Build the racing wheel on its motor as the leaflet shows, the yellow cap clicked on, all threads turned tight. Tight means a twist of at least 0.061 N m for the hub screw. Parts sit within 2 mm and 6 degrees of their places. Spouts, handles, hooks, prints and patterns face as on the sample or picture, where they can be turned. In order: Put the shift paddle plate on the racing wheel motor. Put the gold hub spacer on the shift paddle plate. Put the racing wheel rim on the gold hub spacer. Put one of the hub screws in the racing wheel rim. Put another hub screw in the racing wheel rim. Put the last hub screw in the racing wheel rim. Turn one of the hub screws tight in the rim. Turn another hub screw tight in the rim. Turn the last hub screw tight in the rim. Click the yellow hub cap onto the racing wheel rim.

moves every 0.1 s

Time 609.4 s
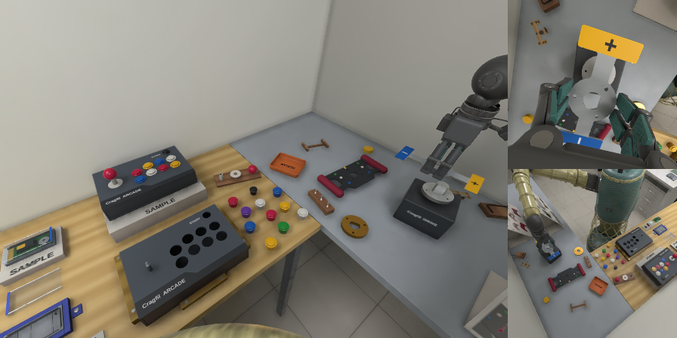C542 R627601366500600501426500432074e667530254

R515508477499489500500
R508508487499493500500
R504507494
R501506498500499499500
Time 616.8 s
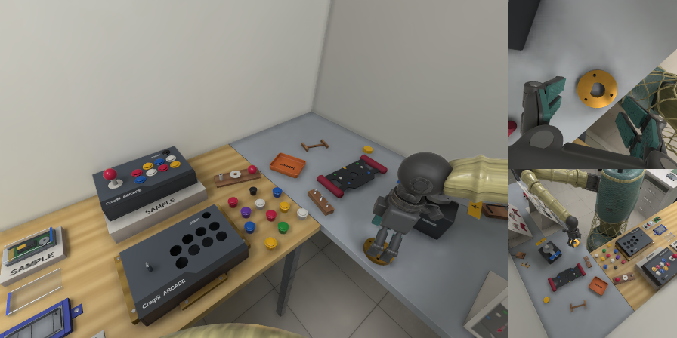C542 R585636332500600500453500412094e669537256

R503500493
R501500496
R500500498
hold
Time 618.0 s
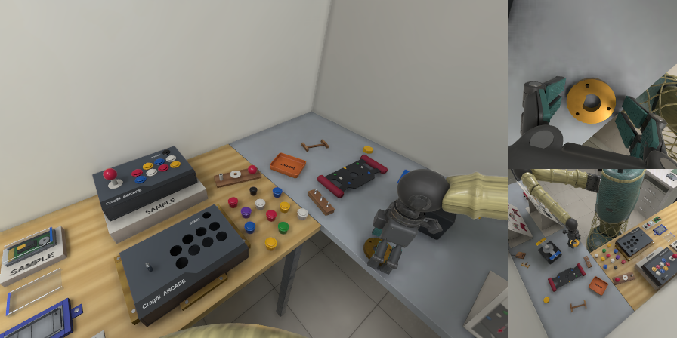C542 R586644329500600500453500412094e670540257

hold
R500500500500500500471
hold
hold
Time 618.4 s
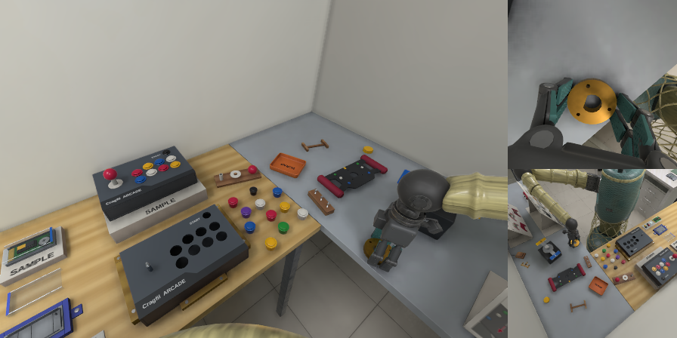C542 R586644329500600500453500412075e670540257

hold
hold
hold
R499492500500502500500
R500485500500505500500
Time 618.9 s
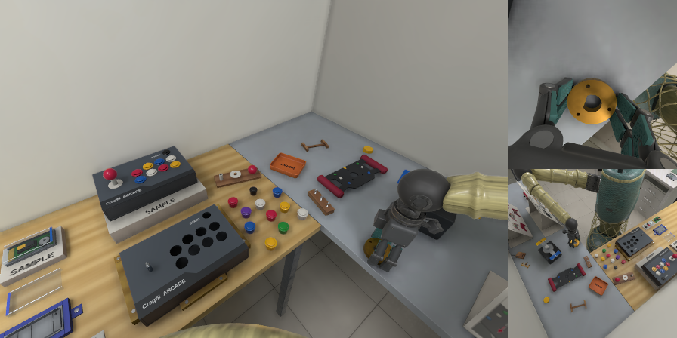C542 R586643329500600500452500412074e670540256

R500481500500509500500e501495492
R500480500500514500500
R502481501500519500500
R502481502500523500500
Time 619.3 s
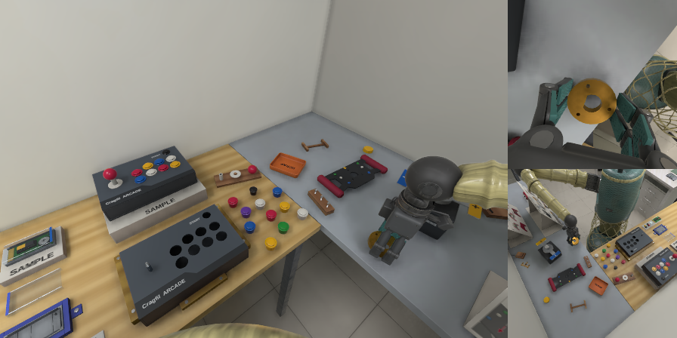C542 R587635329500600500435500424074e670536253

R503482503500526500500
R505482504500528500500
R508479506500529500500
R509477506500529500500
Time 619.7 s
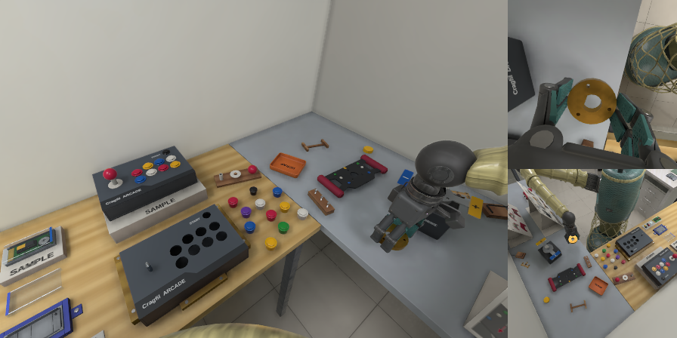C542 R589626331500600500409500458074e669531249

R509478506500529500500e498491492
R510479508500530500500e498492493
R512480509499530500500e497491494
R512480509500529500500
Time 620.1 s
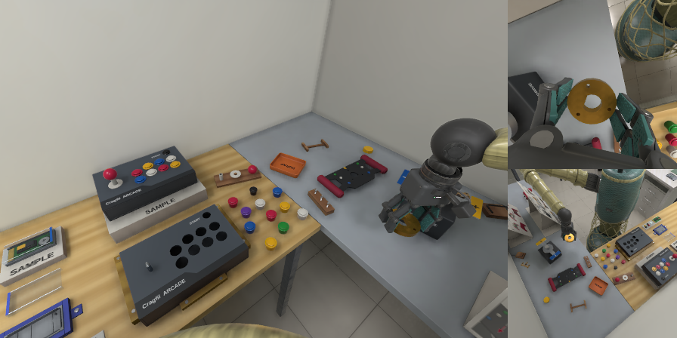C542 R594617335499600500400499502074e669527246

R512481509500529499500
R512482508500529499500
R514483510500529500500
R514484510500529500500
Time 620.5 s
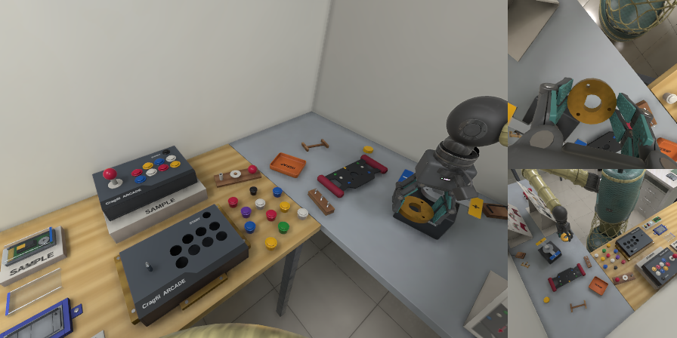C542 R600609339500600500411500546074e667522243

R514486510500529500500
R514486511500529500500e497493498
R515487511500529499500e497493499
R516489511500529499500
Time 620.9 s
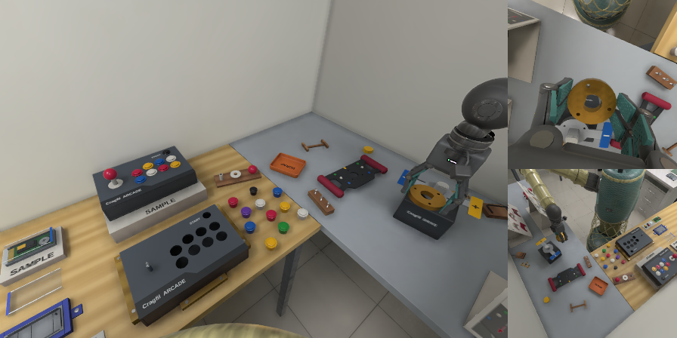C542 R607604343500600500440500580074e665519242

R516491511500530500500
R516492512500530500500
R517493513500529500500
R517495513500529500500
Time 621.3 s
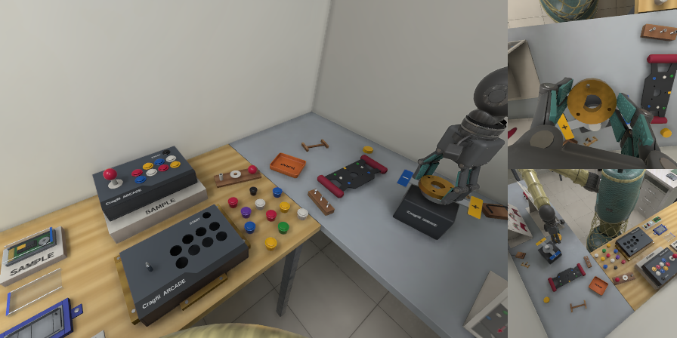C542 R614600349499600500482500598074e663515242

R518498513500529499500
R519499513500529499500
R519500513500529500500e496497505
R519502513501529500500
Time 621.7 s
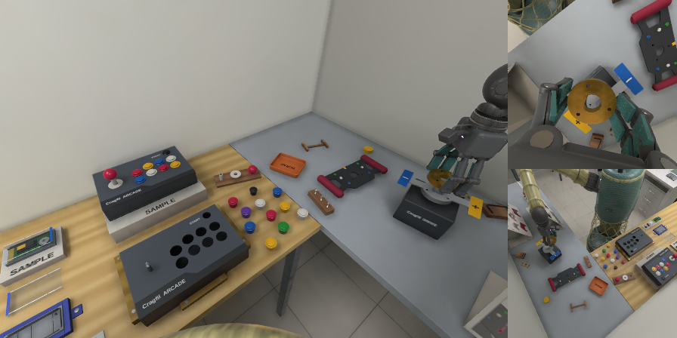C542 R623600354499600499527501596074e661513244

R517504512501526499500
R514504510500522499500
R510505508500517500500
R508507506500513500500
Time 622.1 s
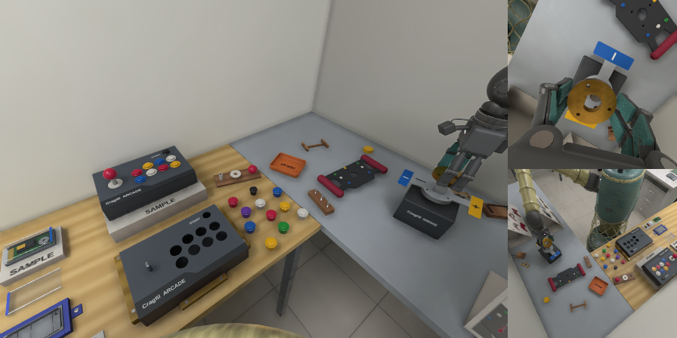C542 R630602359500600500558500582074e659511247

R505507504500508500500
R502507502500504500500
R500505501
R500503500
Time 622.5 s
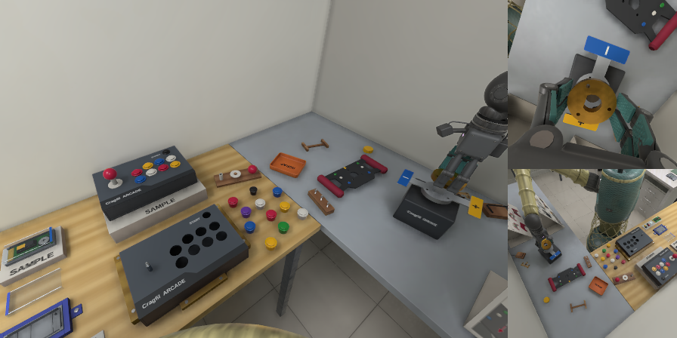C542 R631605360500600500564501577074e659511249

R500502500
hold
hold
hold
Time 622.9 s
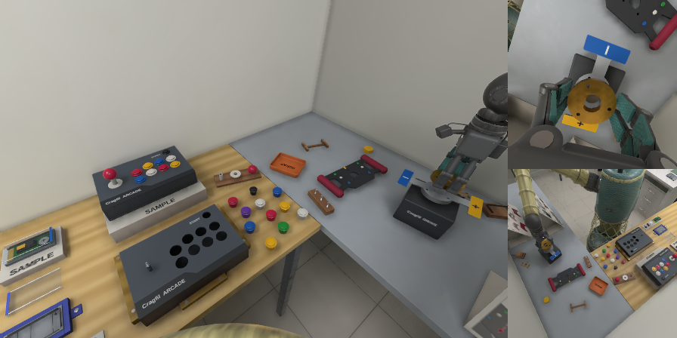C542 R631606360500600500564500577074e659512249

R499499499e496494500
Re487483503
R498499500e480474505
Re476471507
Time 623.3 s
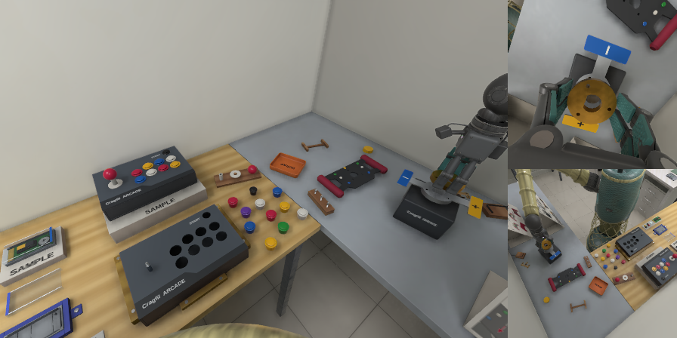C542 R631607360499600500564501577074e654505250

Re475473507
R500499500e473474508
Re472475508
Re472476509
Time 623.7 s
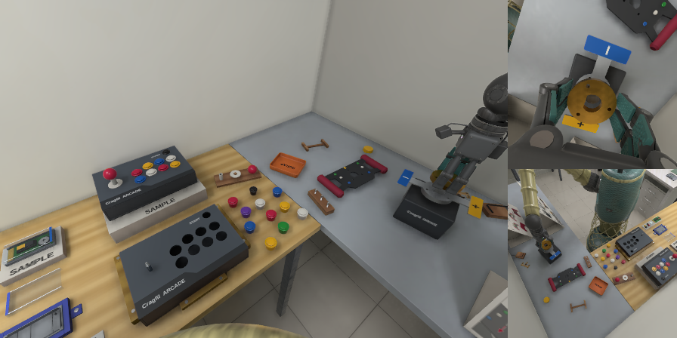C542 R631606360499600500564500577074e643494253

R499499500e471477510
Re470478511
Re470480511
Re470482511
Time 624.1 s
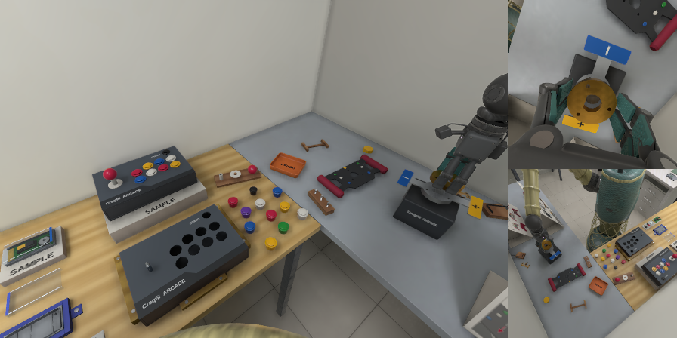C542 R631606360500600500564500577074e630485258

Re479488508
hold
hold
hold
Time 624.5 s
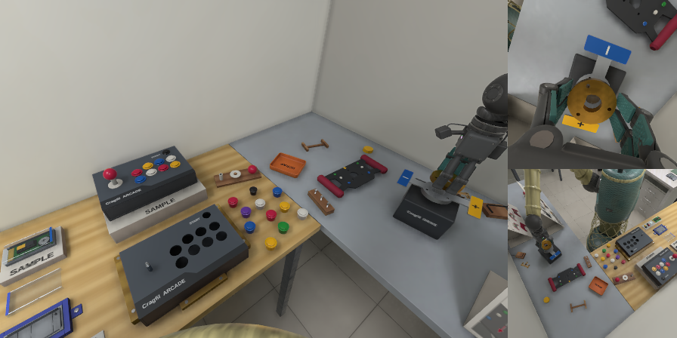C542 R631606360500600500564500577074e624482260

hold
hold
hold
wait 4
R500503500500501500500e503502501
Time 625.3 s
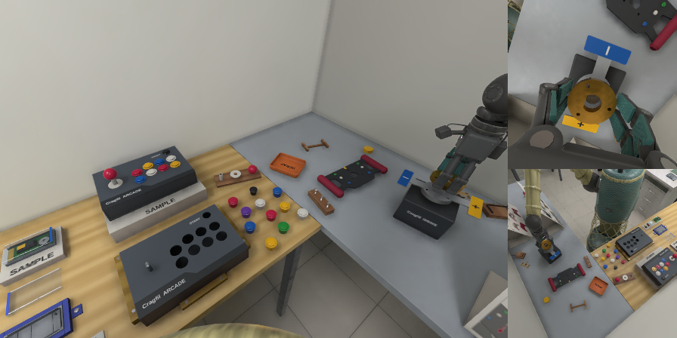C542 R631606360500600500564500577074e625482260

R500507501e507506502
R500511501e509508502
R499512500e510509502
R499512500e507507504
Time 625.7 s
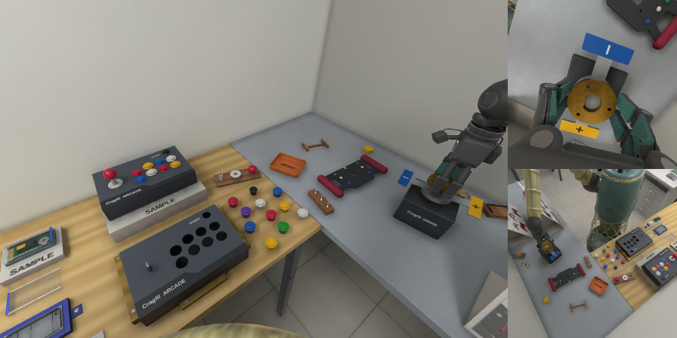C542 R631611361500600500565500576074e628485261

R500513500500500499500e503505506
R499510500
R499505500
R500501500
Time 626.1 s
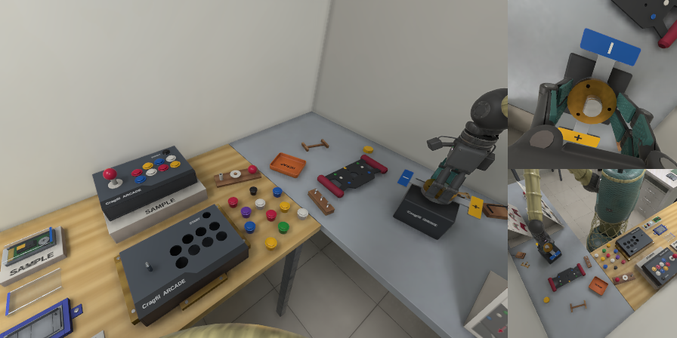C542 R631615361500600500565500576074e629486263

hold
hold
R500500500500500500516
hold
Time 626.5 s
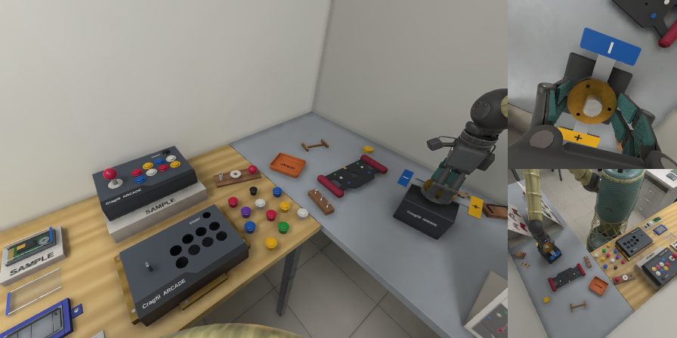C542 R631615361500600500565500576085e629487263

hold
hold
R499498500
R498489501500499500500
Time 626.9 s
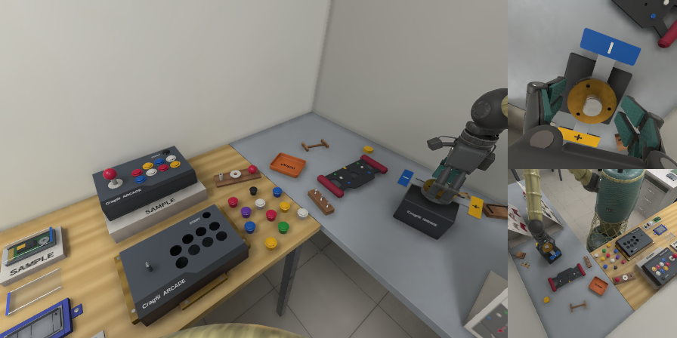C542 R631615361500600500565500576090e629486263

R496480503500497500500
R491481508500493500500
R485487515500489500522
R478493523500484500500
